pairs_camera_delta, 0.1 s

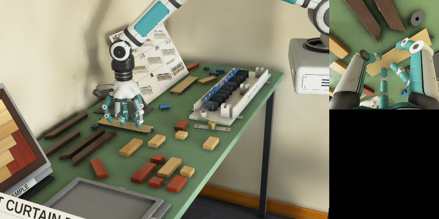R -132 33 1561, 3 92 40, 44 -37 82, 32, tips 0 -22 147, 54 -17 146, 14 20 147, -14 20 147, -55 -18 146. Base. Camera 688, -3 -92 -40

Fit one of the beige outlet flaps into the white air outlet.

grip=+6 thumb thumb_x=+0 thumb_y=-2 thumb_z=+0 index index_x=+6 index_y=-2 index_z=+0 middle middle_x=+2 middle_y=+3 middle_z=+0 ring ring_x=-2 ring_y=+3 ring_z=+0 little little_x=-7 little_y=-2 little_z=+0 | base forward=+0 left=+0 turn_left=+0.0
